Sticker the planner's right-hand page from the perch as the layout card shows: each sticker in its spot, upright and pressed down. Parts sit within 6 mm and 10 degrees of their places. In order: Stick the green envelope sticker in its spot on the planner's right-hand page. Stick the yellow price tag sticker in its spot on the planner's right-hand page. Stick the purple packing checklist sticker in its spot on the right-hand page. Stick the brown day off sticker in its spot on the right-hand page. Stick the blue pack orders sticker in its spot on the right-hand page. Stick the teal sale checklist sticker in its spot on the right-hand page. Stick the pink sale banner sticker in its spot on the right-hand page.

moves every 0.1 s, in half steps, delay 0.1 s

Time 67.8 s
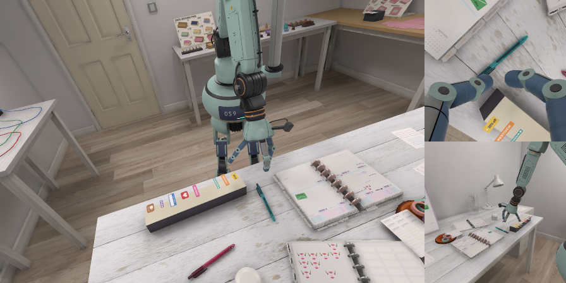C538 R524621364510590458419483443081t500488647i518510647m402556627e513486428

R443502528480462508500
R435506533475460511500
R438512531475462511500
R443518528475466511500
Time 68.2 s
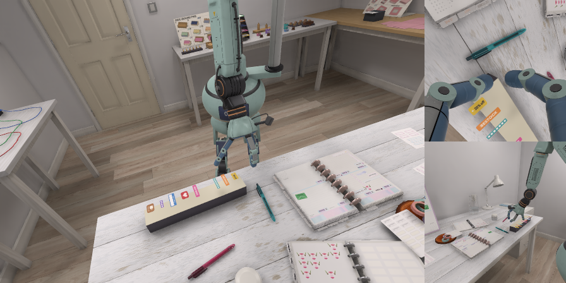C538 R513622370517584449437469428081t500488647i518510647m402556627e505486429

R447524527475470513500
R449528526475474513500
R456530521477478511500
R466526517482484508500
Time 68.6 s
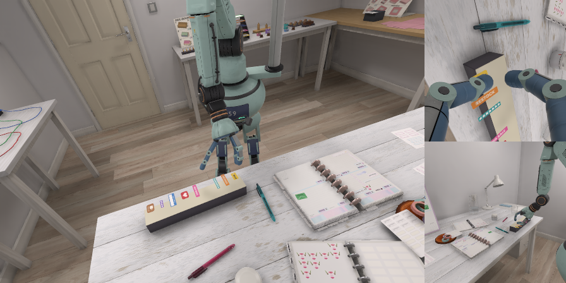C538 R501626376523575438459450424081t500488647i518510647m402556627e492493424

R479518510489490506500
R490510506495494503500
hold
hold
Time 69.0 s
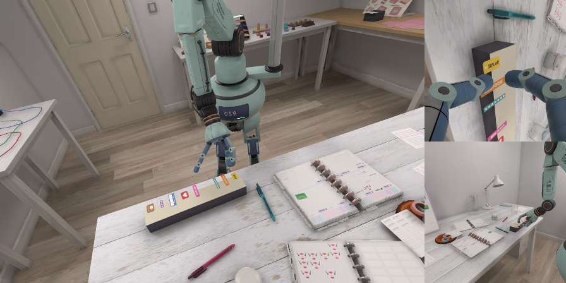C538 R496630378525571434468441426081t500488647i518510647m402556627e484499420

R500518498500502500500
R501536496
R503542497
R503536497
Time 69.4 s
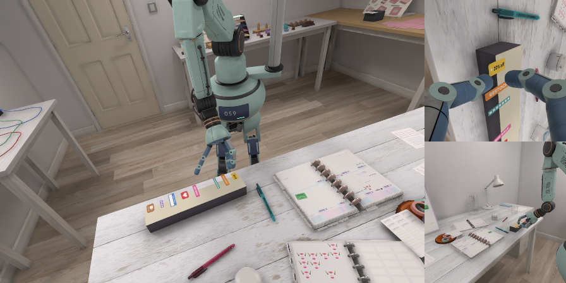C538 R496634378525571434468441426081t500488647i518510647m402556627e483503417

R504524493
R505512489
R505502485
R505498485
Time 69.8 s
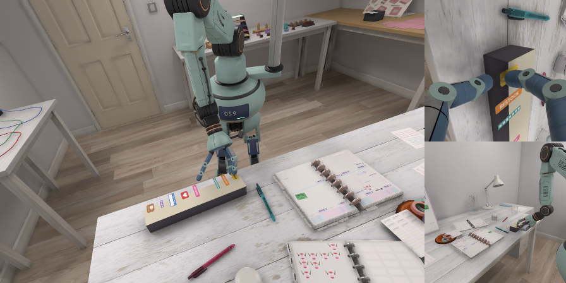C538 R497640376525571434468441426081t500488647i518510647m402556627e483509413

R504492493
R500486498
R500482500
R500478498
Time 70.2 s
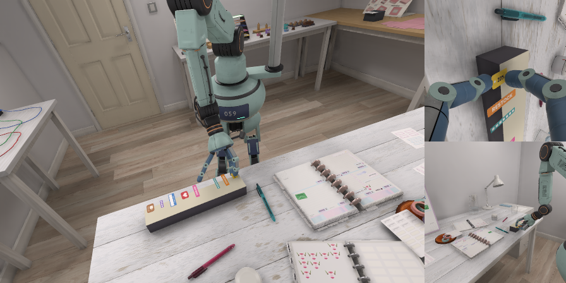C538 R497638374525571434468441426081t500488647i518510647m402556627e485507414

R500472498
R500468498
R500480500
R502494500
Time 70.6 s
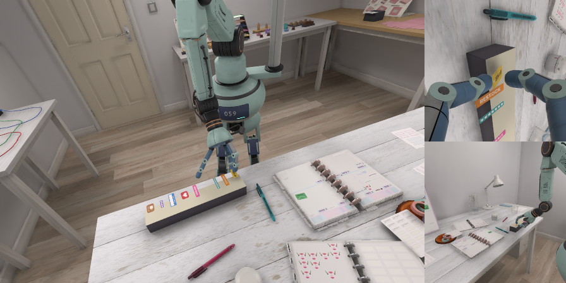C538 R497632374524571433468441426081t500488647i518510647m402556627e486501418

hold
hold
R515486495505502503500
R534472487511502505500
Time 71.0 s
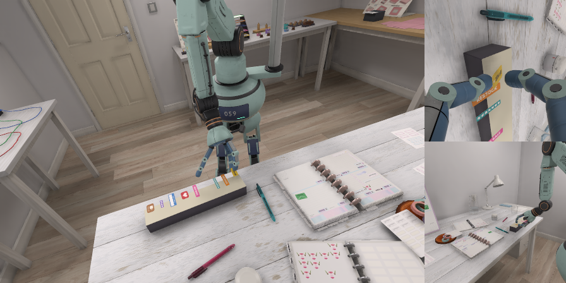C538 R498631374524571434468442425081t500488647i518510647m402556627e486500418

R559462476517504506500
R581460469523506507500
R596466466527508508500
R600476463527508508500
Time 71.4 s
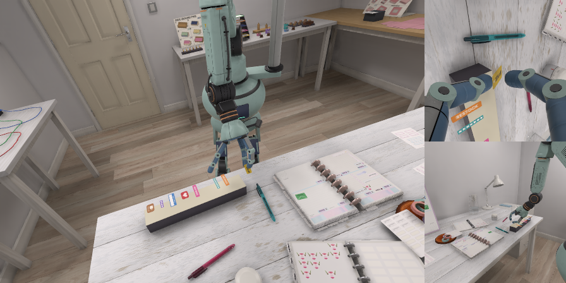C538 R512624369518581444468451419081t500488647i518510647m402556627e501490425

R605484460527510508500
R600494463525510506500
R579500474522510503500
R551502483514510501500
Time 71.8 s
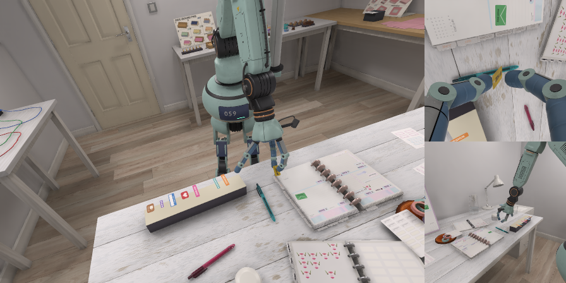C538 R534621361511591460463466414081t500488647i518510647m402556627e517487427

R538502486510510500500
R538502488510510500500
R540502486510512500500
R545506483515522497500
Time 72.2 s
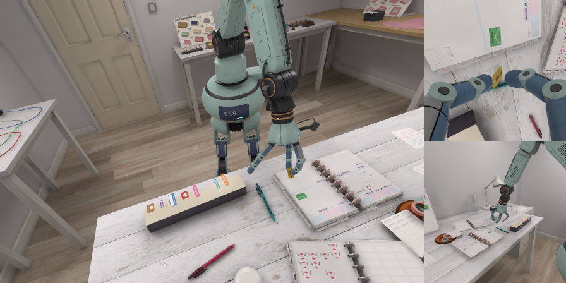C538 R542621358507594467456473414081t500488647i518510647m402556627e522490425

R554512479520536494500
R554516479520544492500
R545516483516548491500
R534514487514550493500
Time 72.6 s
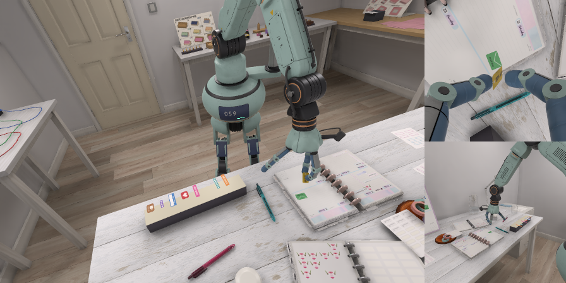C538 R553624354504598479433487427081t500488647i518510647m402556627e529496421

R527514490514548493500
R524516491511548494500
R523516491511548494500
R520514492511548494500
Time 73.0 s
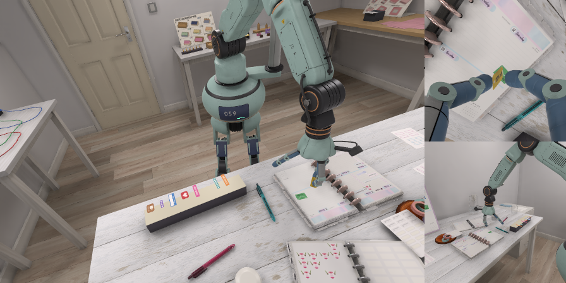C538 R559628352503599488410497456081t500488647i518510647m402556627e533503417

R518516492511548496500
R516516491509546498500
R516516493509546498500
R515518495511546498500
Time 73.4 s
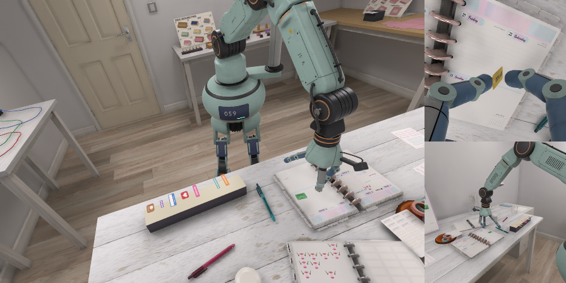C538 R563631350502600495400502491081t500488647i518510647m402556627e536509413

R514518493509542498500
R513516495508536500500
R509512496506528499500
R505506497502516498500
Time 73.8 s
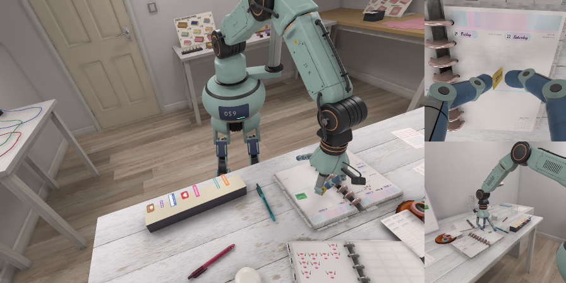C538 R566635349503600501402502521081t500488647i518510647m402556627e537515410

R502502500
R500500502500500500500
R500500500
hold
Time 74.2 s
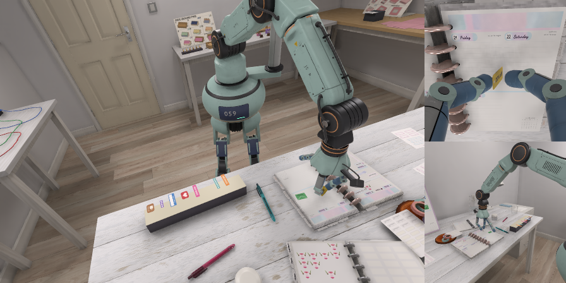C538 R567635349503600501403503526081t500488647i518510647m402556627e538517410

hold
R500502500499500494500
R500506500499498485500
R500508500500498482500
